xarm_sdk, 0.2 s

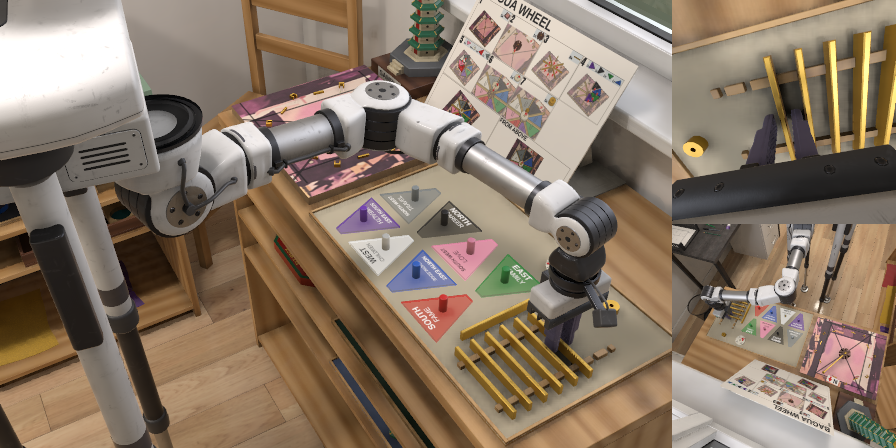R 757 -204 24, -1 0 -100, -98 -22 0, 19. Base. Camera 243 -871 939, 19 74 -65, 96 -29 -4
arm.set_servo_cartesian([757.2, -204.2, 24.4, 179.7, 0.2, -77.4])
arm.set_gripper_position(147)
base.move(0.0, 0.0, 0.0)

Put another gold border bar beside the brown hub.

arm.set_servo_cartesian([757.1, -204.2, 25.2, 180.2, 0.3, -77.4])
arm.set_gripper_position(0)
base.move(-0.1, 0.0, 0.0)
